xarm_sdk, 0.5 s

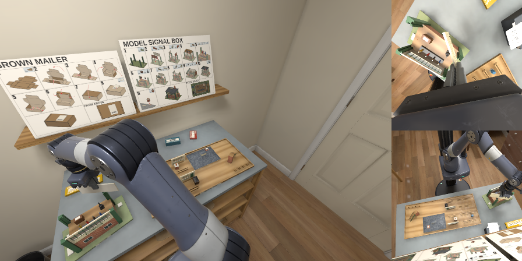R 513 302 201, -1 0 -100, 91 -42 0, 3. Base. Camera 16 111 755, 68 -39 -62, -50 -87 0
arm.set_servo_cartesian([513.2, 301.9, 201.5, -179.8, 0.4, 64.9])
arm.set_gripper_position(22)
base.move(0.0, 0.0, 0.0)

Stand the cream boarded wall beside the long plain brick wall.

arm.set_servo_cartesian([507.5, 359.6, 213.0, -179.8, 0.5, 98.5])
arm.set_gripper_position(0)
